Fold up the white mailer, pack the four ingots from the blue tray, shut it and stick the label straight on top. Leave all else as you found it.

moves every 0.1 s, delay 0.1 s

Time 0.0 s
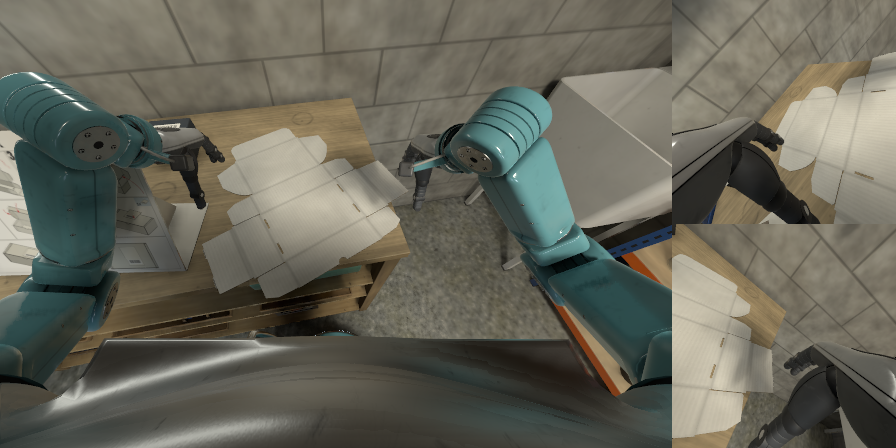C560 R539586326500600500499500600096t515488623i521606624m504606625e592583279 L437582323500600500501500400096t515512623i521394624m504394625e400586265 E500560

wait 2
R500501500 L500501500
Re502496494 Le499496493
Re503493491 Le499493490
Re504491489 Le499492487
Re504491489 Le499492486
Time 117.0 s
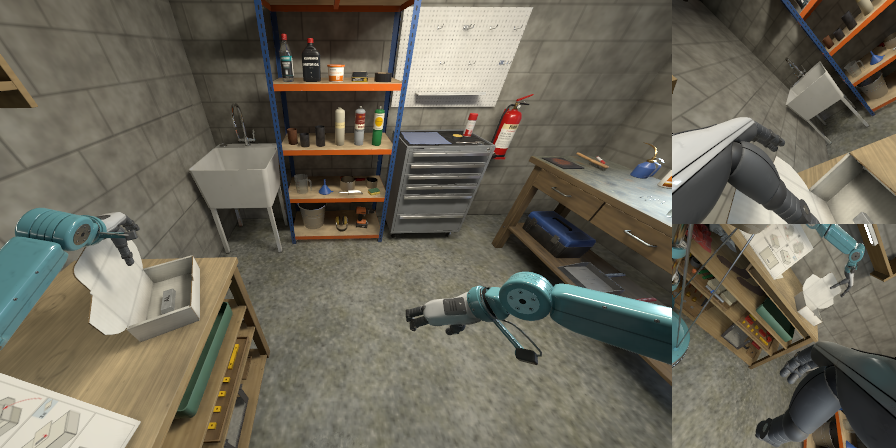C537 R557629317504598521402500518067t516506624i521587625m504588625e623555256 L360598360484596525541529414096t515512623i521397625m504394626e380581257 E511537

L502451500511501502500
L501470501507501501500
L500489501
hold
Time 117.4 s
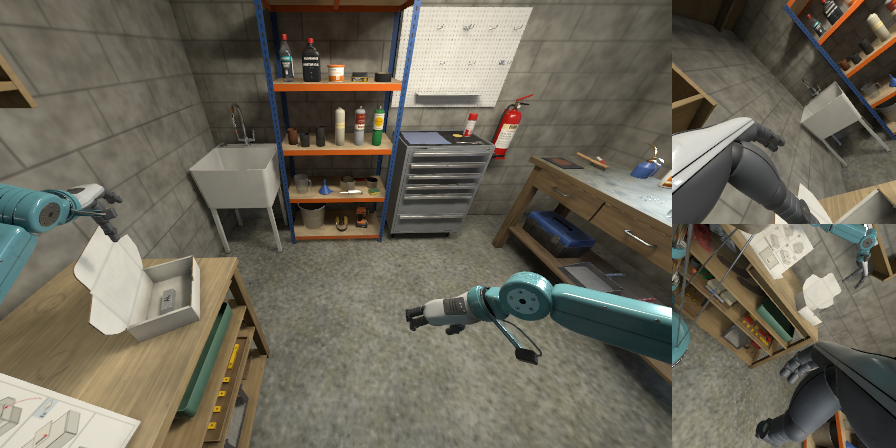C537 R557629317504598521402500518067t516506624i521587625m504588625e623555256 L361579360482591538540542419096t515512623i521397625m504394626e378578257 E511537

L500501500
hold
hold
B498501503
B495504511
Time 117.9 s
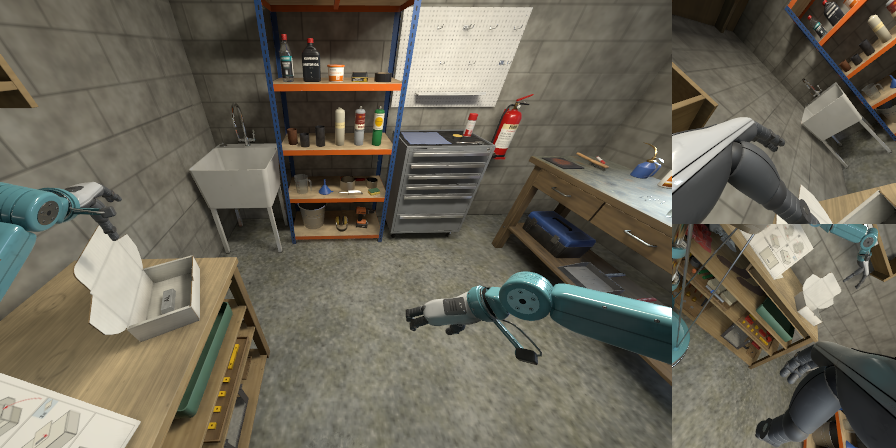C537 R557629317504598521402500518067t516506624i521587625m504588625e623555256 L361579361482591538540542419096t515512623i521397625m504394626e378578257 E511537

B489507522
B483511533
B477515543
B473518552
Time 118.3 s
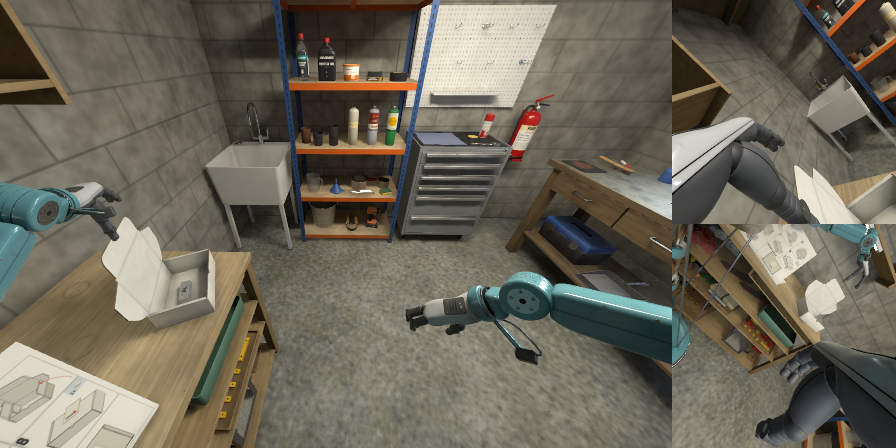C537 R557629317504598520402500518067t516506624i521587625m504588625e622555255 L361579360481591538540542419096t515512623i521397625m504394626e378578257 E511537

B469519560
B465521567
B462522572
B461523575
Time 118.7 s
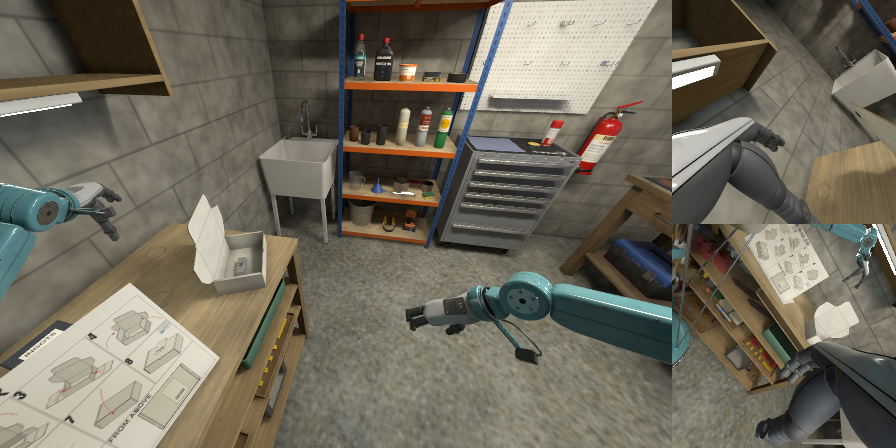C537 R557629317504598520402500518067t516506624i521587625m504588625e623555255 L361579360482591538540542419096t515512623i521397625m504394626e378578256 E511537

B461524576
B461524575
B462523573
B464521570
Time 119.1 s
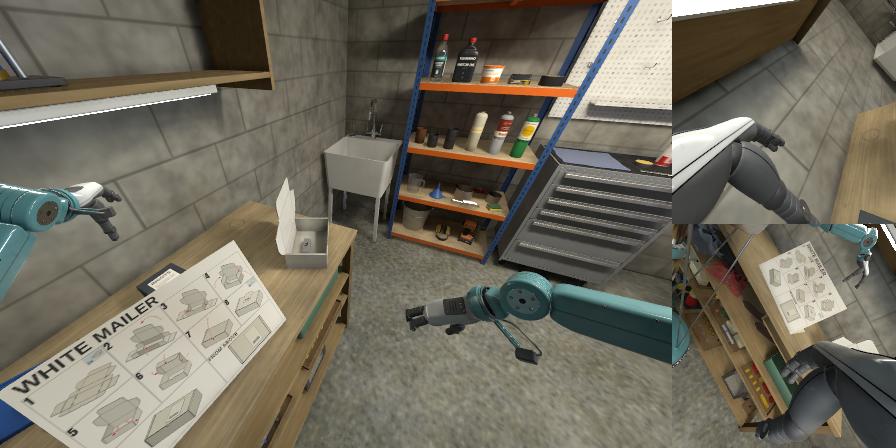C537 R557629317504598520402501518067t516506624i521587625m504588625e623555255 L361579360482591538540542419096t515512623i521397625m504394626e379578257 E512537

B467520564
B471518557
B475516548
B480513539
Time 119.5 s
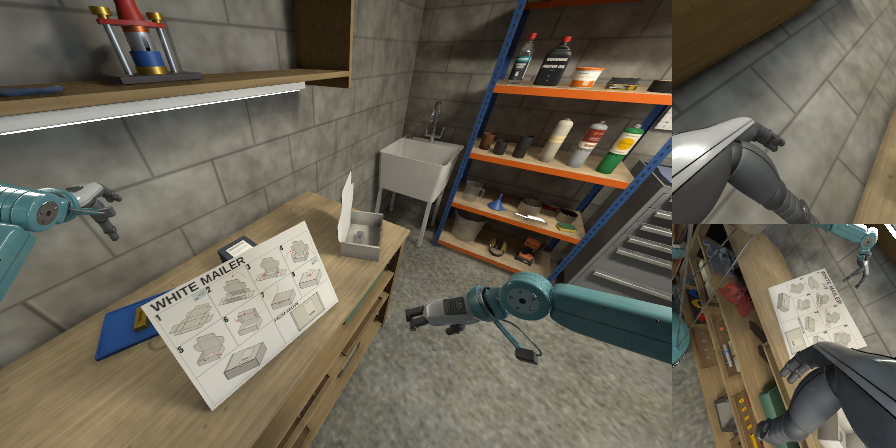C537 R557629317504598520402501518067t516506624i521587625m504588625e623555256 L361579361482591538540542419096t515512623i521397625m504394626e379578257 E512537

B486509528
B492505517
hold
hold
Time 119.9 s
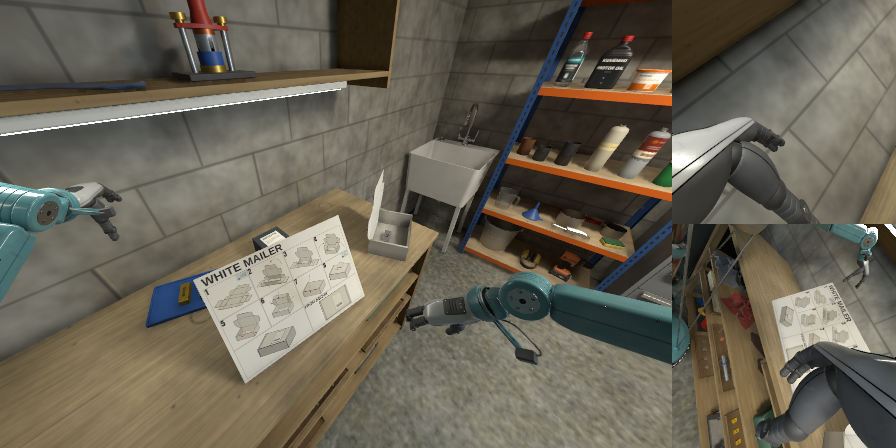C537 R557629317504598521402501518067t516506624i521587625m504588625e623555256 L361579361482591538540542419096t515512623i521397625m504394626e379578257 E512537

hold
hold
hold
L503520502496500499500
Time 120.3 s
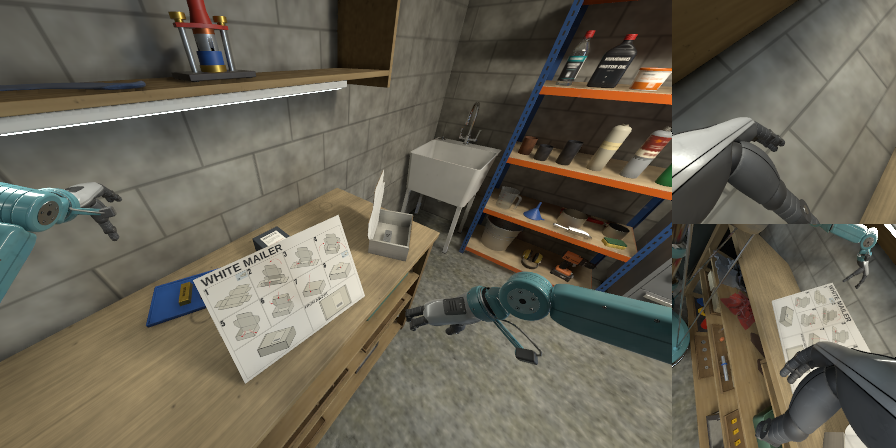C537 R557629317504598521402500518067t516506624i521587625m504588625e623555256 L361579361482591538540542419096t515512623i521397625m504394626e378578257 E511537

L506541504492500498500
L507551505490501498500
L507550505490501498500
L507549504490500497500
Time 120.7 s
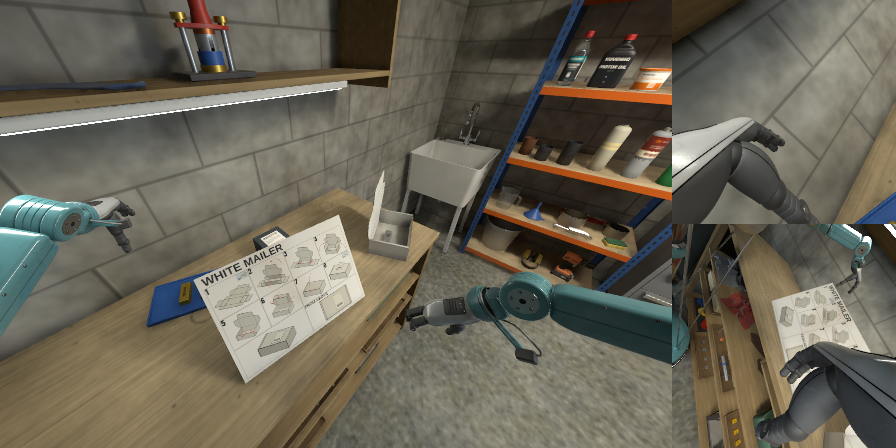C537 R557629317504598521402500518067t516506624i521587625m504588625e623555256 L363593362484594529540533415096t515512623i521397625m504394626e380581258 E511537

L507549504490500497500
L507549505490501498500
L507549505490501498500
L507550505490501498500
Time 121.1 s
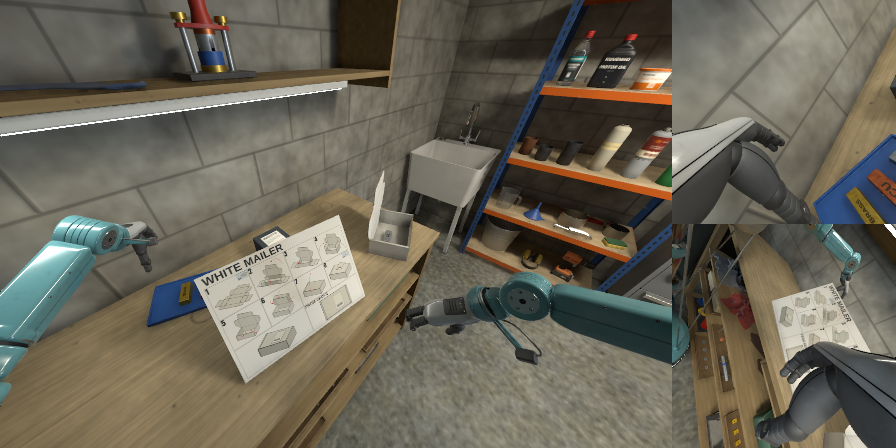C537 R557629317504598521402500518067t516506624i521587625m504588625e623555256 L366614363488598515541519411096t515512623i521397625m504394626e384584262 E511537

L507550505490500498500
L507549504491500498500
L506549503493500498500
L503550502496500499500
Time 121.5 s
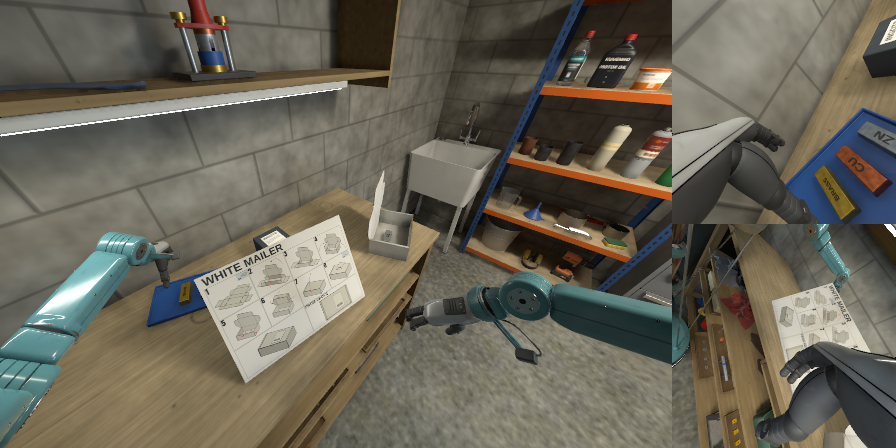C537 R557629317504598521402501518067t516506624i521587625m504588625e623555256 L369636364491600500541504409096t515512623i521397625m504394626e391588270 E511537

L501547501
L501529500
hold
hold
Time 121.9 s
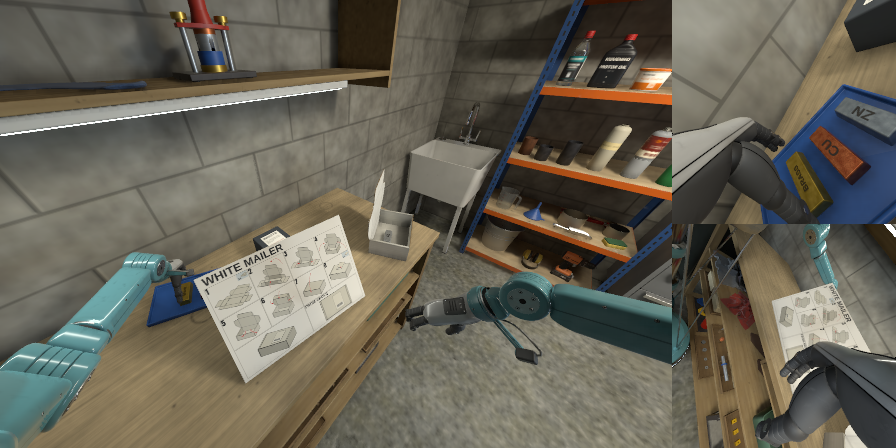C537 R557629317504598521402501518067t516506624i521587625m504588625e623555256 L370654365492600496541500409096t515512623i521397625m504394626e398591275 E511537

L499500499
L499501500t500496501i500502500m500502499
L499507501500501500500t500490501i500507500m500508499
L500513501t500487501i500510500m500511500
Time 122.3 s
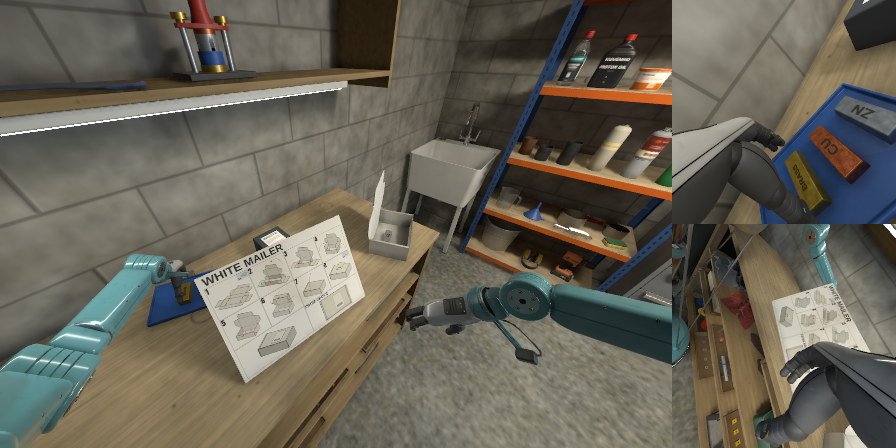C537 R557629317504598521402500518067t516506624i521587625m504588625e623555256 L370654365492600497541500409096t515512623i521398625m504395626e398591274 E511537

L500515501t501488501m500513500
L500514500i500507499m500511500
L500509500t500503500i500504500m500505500
L500507500t500503500i500503500m500501500
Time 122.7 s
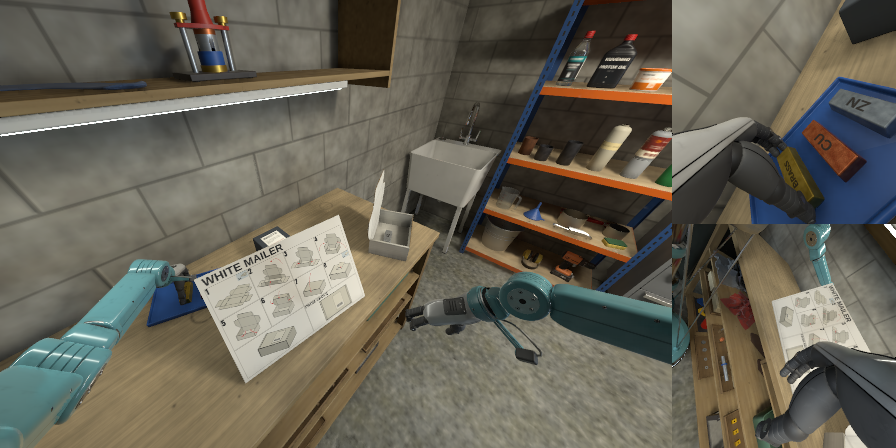C537 R557629317504598521402500518067t516506624i521587625m504588625e623555256 L370659365492600497540500408078t515501626i521408625m504408625e400592277 E511537

Lt501488502i500509501m500504500
Lt501474502i500517500m500509499
Lt501470501i499520499m500511499
Lt501471501i499521499m500512499
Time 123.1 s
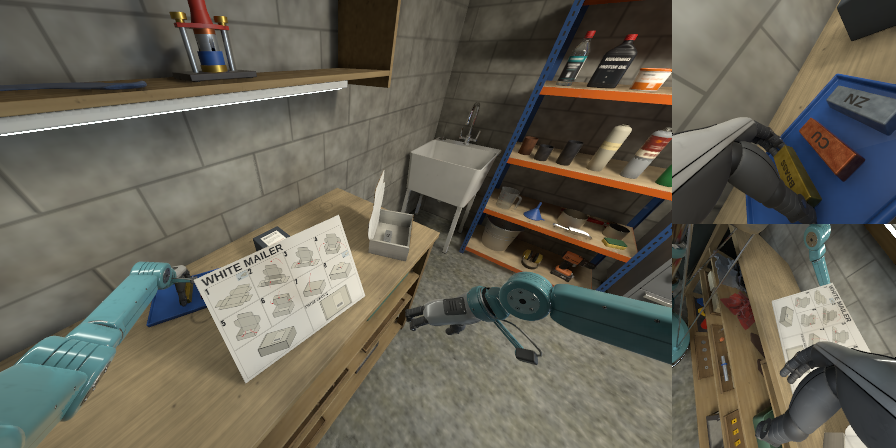C537 R557629317504598521402500518067t516506624i521587625m504588625e623555256 L370661365492600497540500408078t515502626i521409625m504409625e401592277 E512537

hold
hold
L500478500
L500456500501500500500
L499441502505500501500
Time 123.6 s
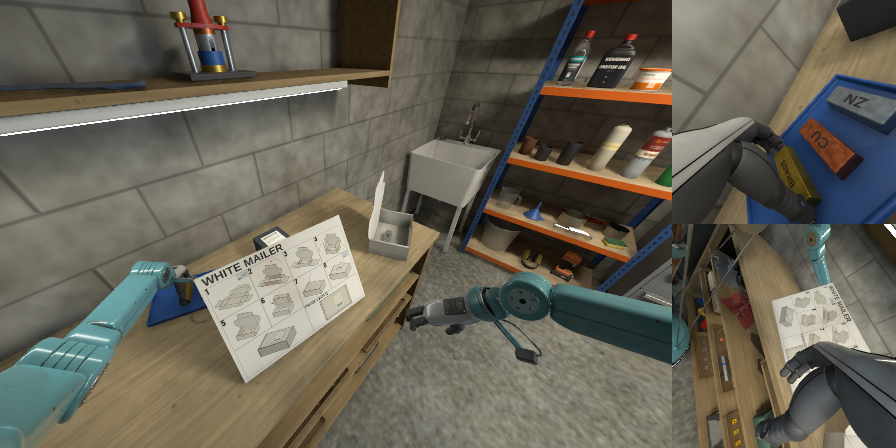C537 R557629317504598520402500518067t516506624i521587625m504588625e623555255 L370659365492600496540499408076t515501626i521410625m504410625e399592276 E511537

L499439501507500501500
L499439501509500502500
L499441502510500502500
L500442502510500502500e483487488
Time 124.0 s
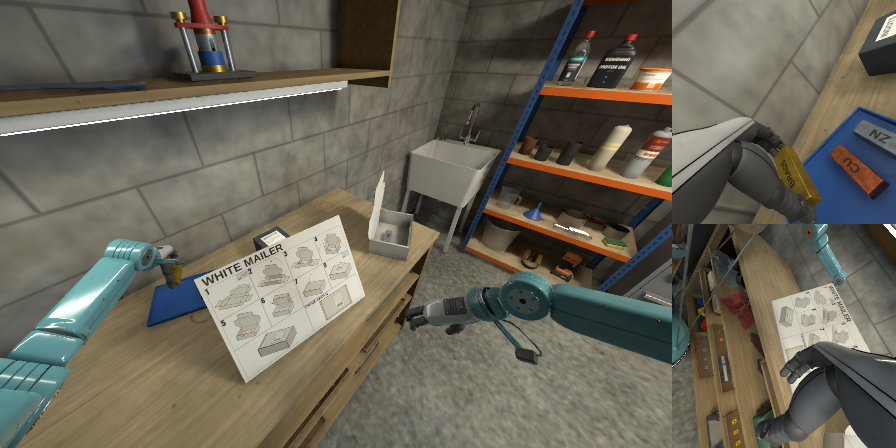C537 R557629317504598521402500518067t516506624i521587625m504588625e623555256 L370635365490599505540509409076t515501626i521410625m504410625e391589268 E511537

L499442501510500502500
L499443501510500502500
L500444501510500502500t500471500
L500444501510501502500
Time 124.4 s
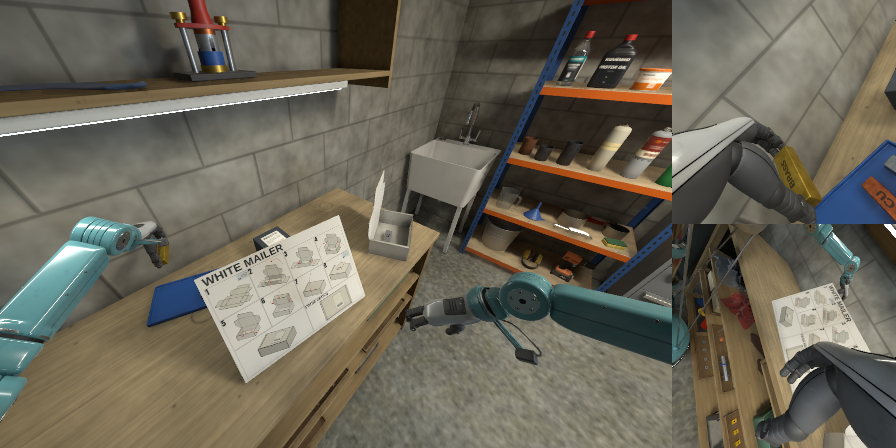C537 R557629317504598521402500518067t516506624i521587625m504588625e623555256 L369611366487597520539524411076t515502626i521410625m504410625e385584263 E511537

L500443501510501502500
L499444501509500502500
L499448501509500502500
L500467500506500501500
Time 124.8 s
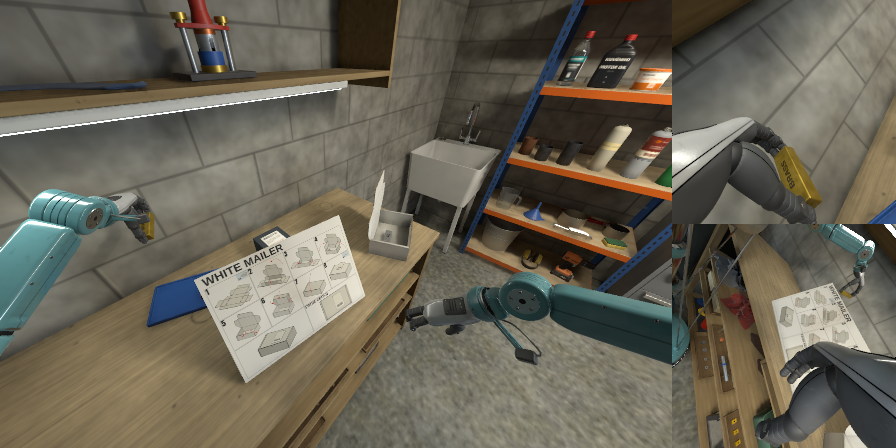C537 R557629317504598521402500518067t516506624i521587625m504588625e623555256 L369588367484593534538537415076t515502625i521411626m504411625e381579263 E511537

L501487500
L500498500
hold
hold
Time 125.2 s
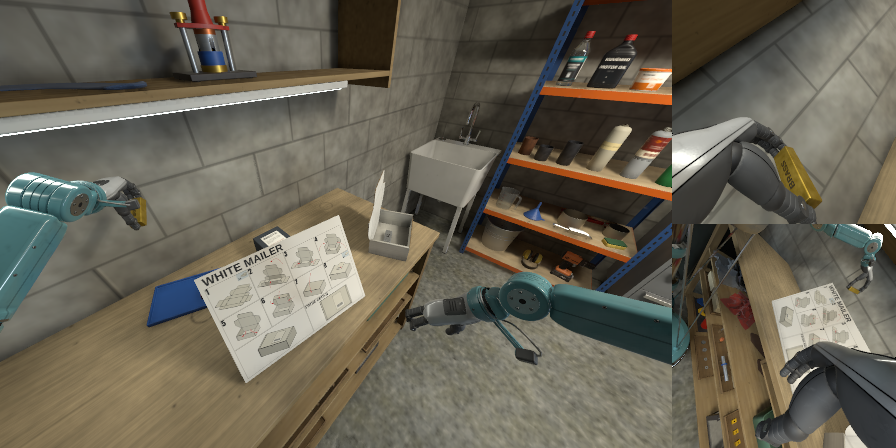C537 R557629317504598521402500518067t516506624i521587625m504588625e623555256 L369579368483591538537542417076t515502625i521411626m504411625e380577264 E511537

hold
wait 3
B502499497
B505496489
L502498500 B510492478
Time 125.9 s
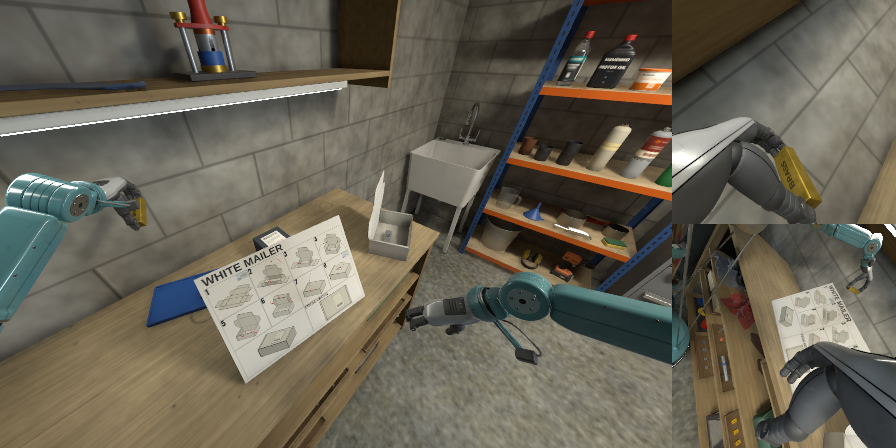C537 R557629317504598521402501518067t516506624i521587625m504588625e623555256 L369579368483591538537542417076t514502625i521411626m504411625e381577264 E512537

B516489466
L503498501 B521485455
B525481446
B528479439
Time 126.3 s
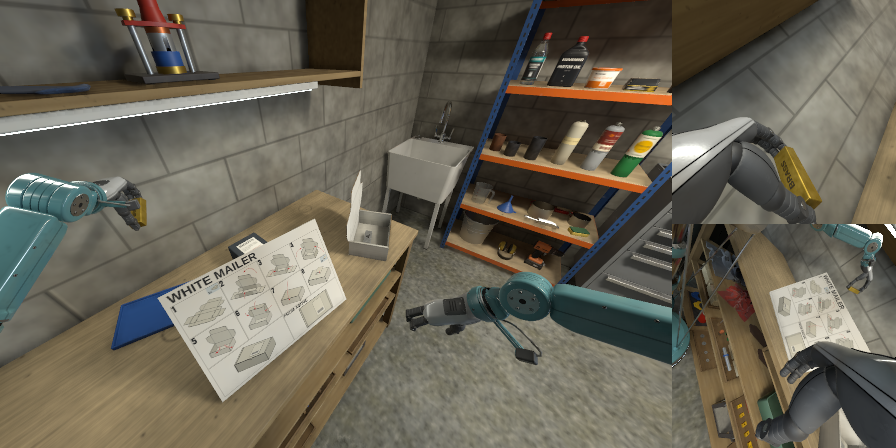C537 R557629317504598521402501518067t516506624i521587625m504588625e623555256 L369579368483591538537542417076t514502625i521411626m504411625e381577264 E512537

B530477433
B532475428
B533473425
B533473425
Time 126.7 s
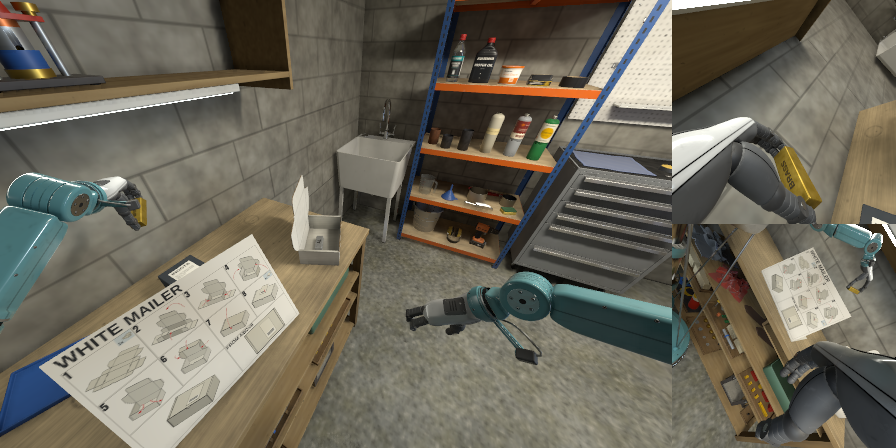C537 R557629317504598521402501518067t516506624i521587625m504588625e623555255 L369580368483591538538542417076t514502625i521411626m504411625e381577264 E512537

B533474426
B532475429
B530476433
B527479439
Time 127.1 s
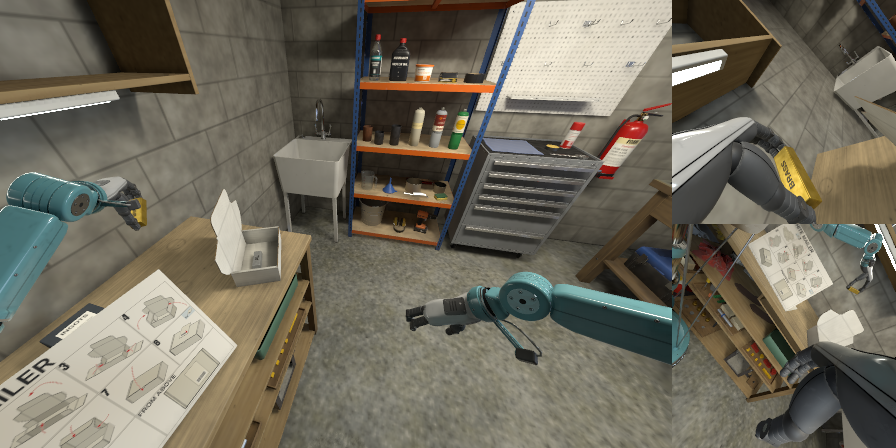C537 R557629317504598521402500518067t516506624i521587625m504588625e623555255 L369579368483591538538542417076t514502625i521411626m504411625e380577263 E511537

B524482447
B520485457
B515489467
B510493478
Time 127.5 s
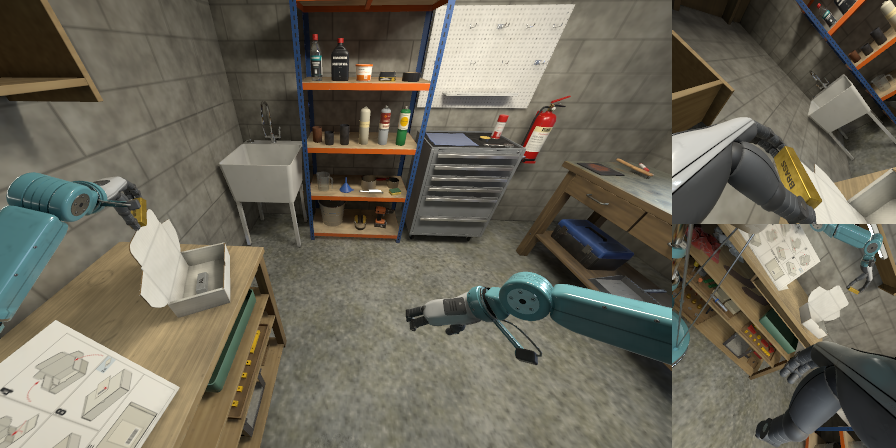C537 R557629317504598521402500518067t516506624i521587625m504588625e623555255 L369579368483591538538542417076t514502625i521411626m504411625e380577263 E511537

B504497490
hold
hold
hold
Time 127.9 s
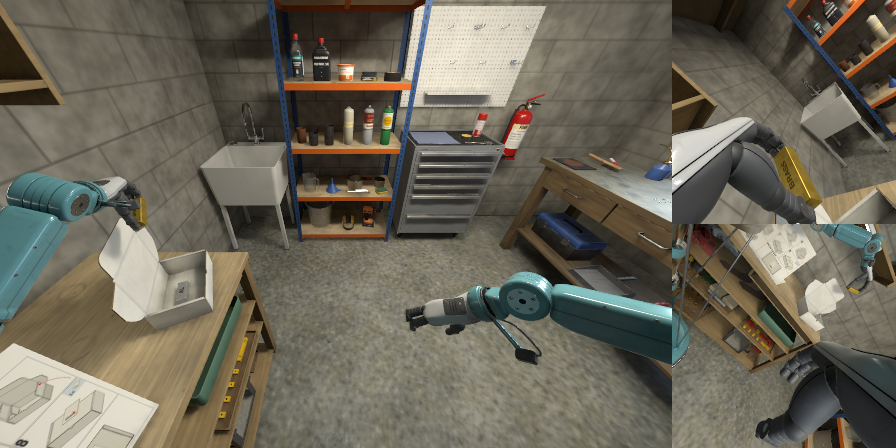C537 R557629317504598520402500518067t516506624i521587625m504588625e623555255 L369579368483591538537542417076t514502625i521411626m504411625e380577263 E511537

hold
hold
hold
hold
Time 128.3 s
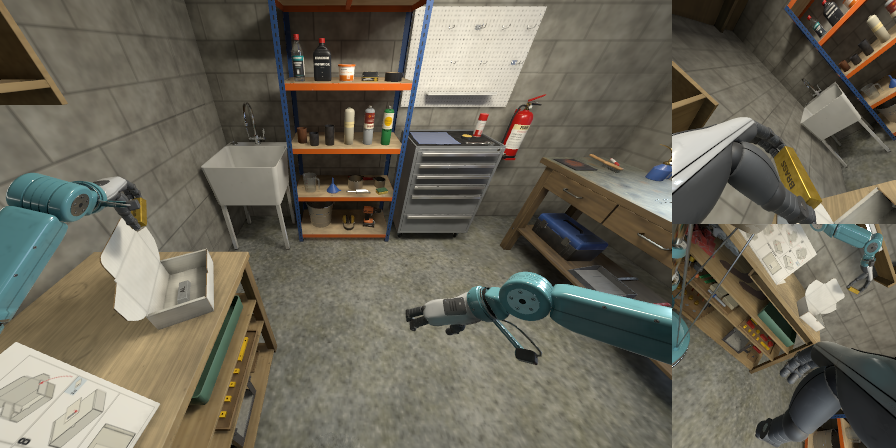C537 R557629317504598520402500518067t516506624i521587625m504588625e623555255 L369579368483591538537542417076t514502625i521411626m504411625e380577263 E511537

L499522500494500499500
L498545501489499498500
L498557501486499497500
L497555501487499497500
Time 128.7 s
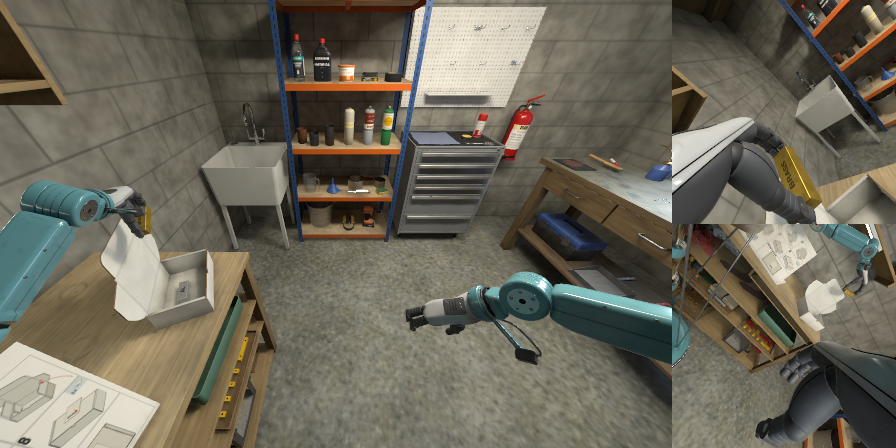C537 R557629317504598521402500518067t516506624i521587625m504588625e623555256 L369589368484594531538534414076t514502625i521411626m504411625e381579264 E511537

L497554501487499497500
L498555501486500497500
L498555501486500497500
L498555501488499497500
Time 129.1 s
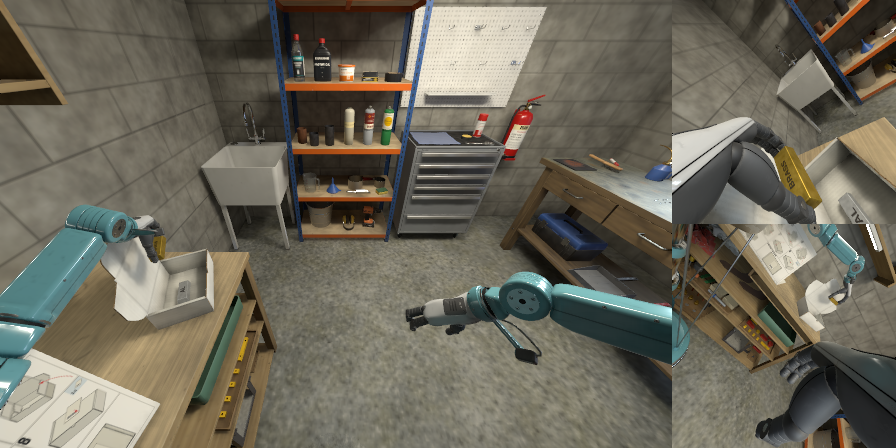C537 R557629317504598521402501518067t516506624i521587625m504588625e623555256 L367614368489599511540515410076t514502625i521411626m504411625e385582269 E511537

L498555501491499498500
L499555500495500499500
L500555499498500500500
L500552499
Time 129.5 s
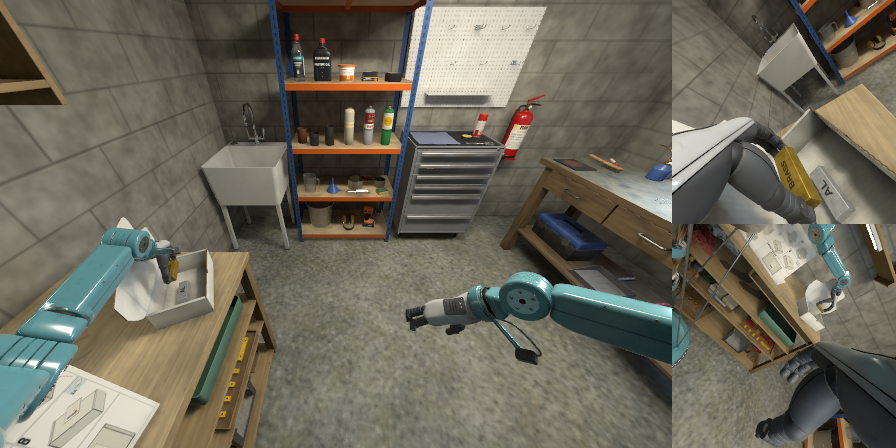C537 R557629317504598521402501518067t516506624i521587625m504588625e623555256 L367638368493600497541500409076t514502625i521411626m504411625e393586275 E511537

L500537500
L500520500
L500507501
hold
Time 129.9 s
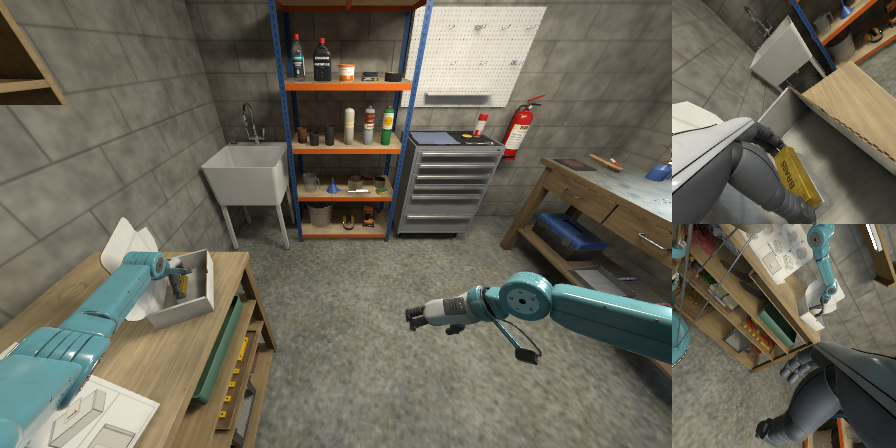C537 R557629317504598521402501518067t516506624i521587625m504588625e623555255 L367655367493600496541500409076t514502625i521411626m504411625e399589279 E511537

hold
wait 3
L499498499
hold
hold
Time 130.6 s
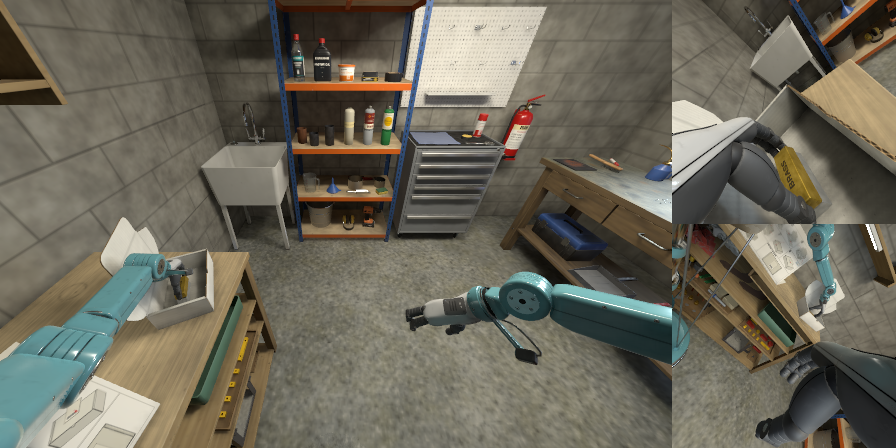C537 R557629317504598521402500518067t516506624i521587625m504588625e623555256 L367656367492600497542500409076t514502625i521411626m504411625e399589280 E511537

hold
L500500500t500485502i500510500m500505500
L500501500t500501500i500501500m500501500
L500501500i500499500m500499500
Lt500501500i500498500m500498500
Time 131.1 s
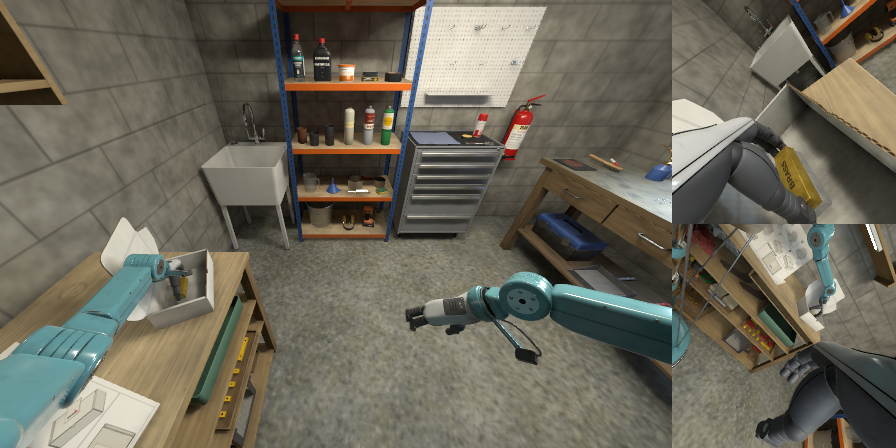C537 R557629317504598521402500518067t516506624i521587625m504588625e623555256 L366656367492600496542500409078t514504625i521411626m504410625e400589280 E511537

L501495500i500497500m500497500
L501488500t500501500i500497500m500497500
L500474499t501505499i500488500m500488500
L499461499i500487499m500486500
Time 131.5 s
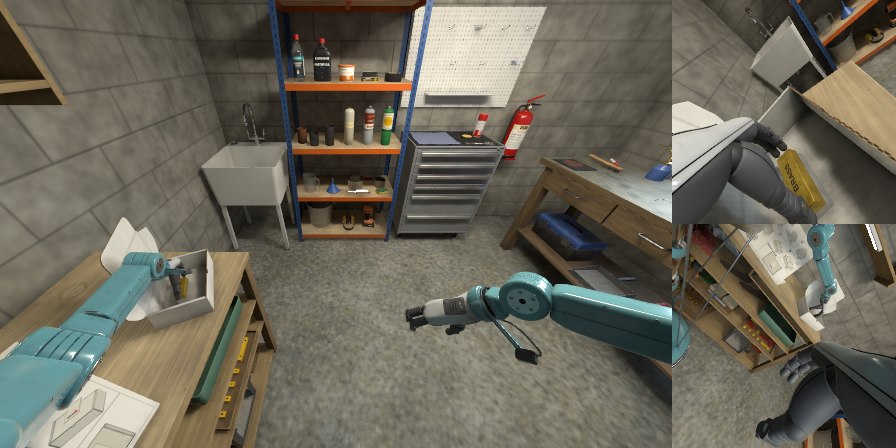C537 R557629317504598521402500518067t516506624i521587625m504588625e623555256 L367654368492600497541500409083t514505625i521408626m504408625e399589279 E511537

L500453500501500500500t501505499
L501451500502500500500i500497499
L501450500505500501500
L501449500508501502500t500501500
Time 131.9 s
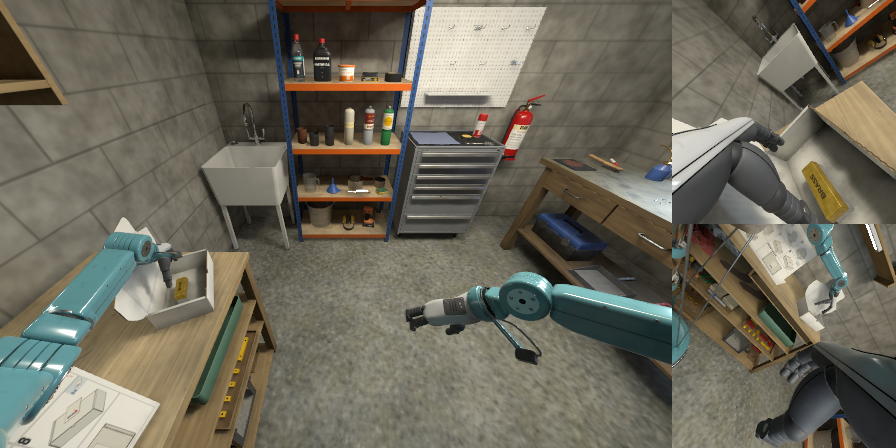C537 R557629317504598521402500518067t516506624i521587625m504588625e623555256 L367635368492600498542502409096t515511623i521395625m504394625e392586274 E511537

L502450500510501502500
L503450500511500502500e485490487
L503450500511500502500
L502450500511501503500
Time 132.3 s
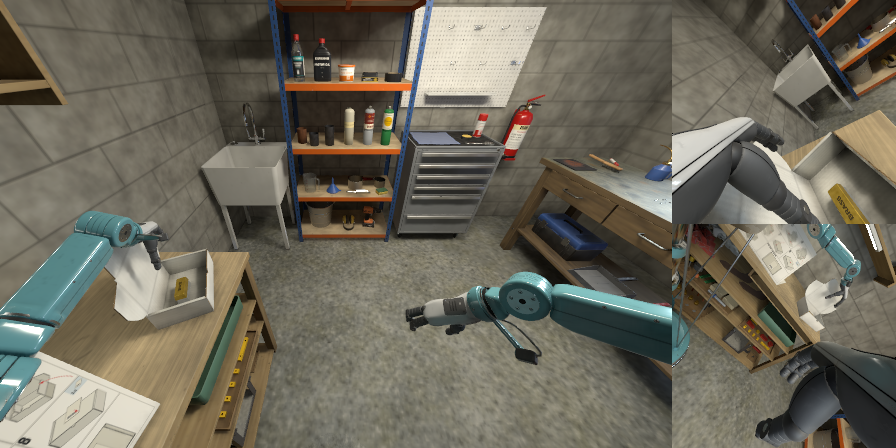C537 R557629317504598521402500518067t516506624i521587625m504588625e623555256 L367614368488599513541516410096t515512623i521395624m504394625e385582268 E511537

L502451500511501503500
L502451500511501502500
L502450501511500502500
L503454501511500502500
